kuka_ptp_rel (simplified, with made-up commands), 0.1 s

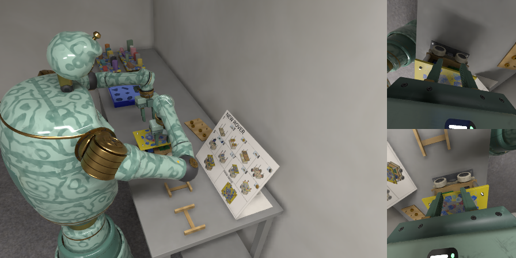R joints 61 10 -63 104 111 -139 56, 405 6 197, 3 10 -99, -97 26 0, 42. L joints 62 44 -58 107 117 -122 -1, 451 200 196, -3 -13 -99, 99 -14 -1, 42. Torso joints 366. Base. Camera -138 -830 1008, 53 61 -59, 78 -62 6

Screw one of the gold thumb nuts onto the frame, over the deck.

L: PTP_REL {A1 -0.28, A2 2.66, A3 0.67, A4 -1.09, A5 -0.19, A6 0.92, A7 2.73}
